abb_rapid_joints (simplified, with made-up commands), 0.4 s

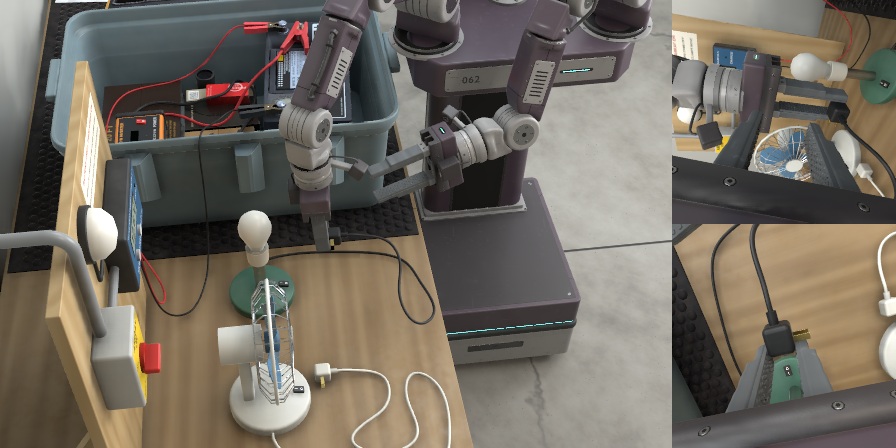R joints 36 50 83 5 48 56, 428 -432 779, 2 7 -100, 100 -9 1, 25. L joints -43 60 98 142 61 -82, 408 -330 880, 23 -96 -18, 5 20 -98, 46. Torso joints 566. Camera 1589 -517 2036, -69 6 -72, 11 99 -2
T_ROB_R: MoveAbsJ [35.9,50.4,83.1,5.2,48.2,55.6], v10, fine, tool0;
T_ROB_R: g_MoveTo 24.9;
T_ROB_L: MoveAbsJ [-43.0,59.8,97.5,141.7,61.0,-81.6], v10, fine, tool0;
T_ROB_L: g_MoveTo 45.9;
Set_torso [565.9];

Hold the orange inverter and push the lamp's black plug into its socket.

T_ROB_R: MoveAbsJ [37.8,44.1,77.8,11.0,63.0,59.2], v200, fine, tool0;
T_ROB_R: g_MoveTo 0.0;
T_ROB_L: MoveAbsJ [-45.4,62.7,90.2,142.8,56.9,-79.4], v80, fine, tool0;
